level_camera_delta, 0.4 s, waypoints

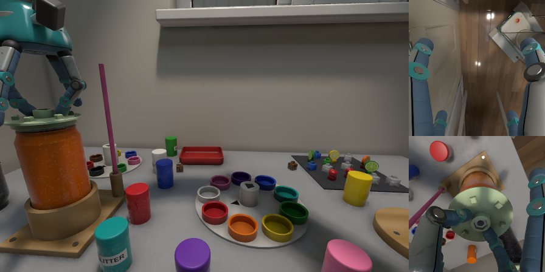R -225 36 266, -3 100 1, -99 -3 -13, 24, tips 0 -18 121, 81 0 119, 0 20 122, -81 0 119. L -406 -109 -40, 0 100 0, 74 0 67, 126, tips 0 73 123, 73 0 123, 0 -73 123, -73 0 123. Base. Head -42 16. Camera 232, 0 28 96, 100 0 0

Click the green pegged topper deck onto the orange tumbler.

R500487500500500500504t500497500i504500498m500501500r496500498 L499501500 B500500500
